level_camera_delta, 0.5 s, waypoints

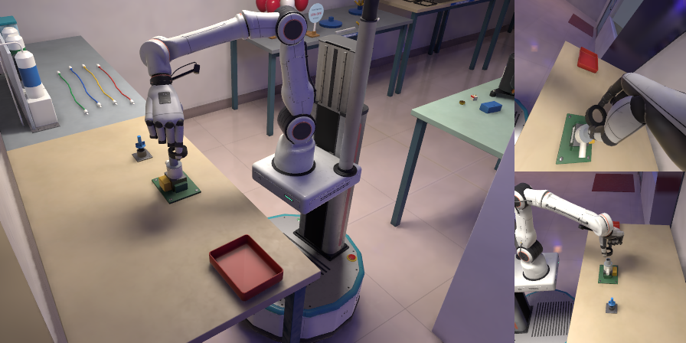R -241 698 1121, 1 100 0, 23 0 -97, 33, tips 22 29 177, 22 103 178, 9 64 89, -15 61 80, -31 60 72. Base. Camera 866, 1 57 82, 100 -1 0

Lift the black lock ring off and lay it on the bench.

R529533467499566501485t501512498i501488498m500500500r500500499l501500500 B500500500
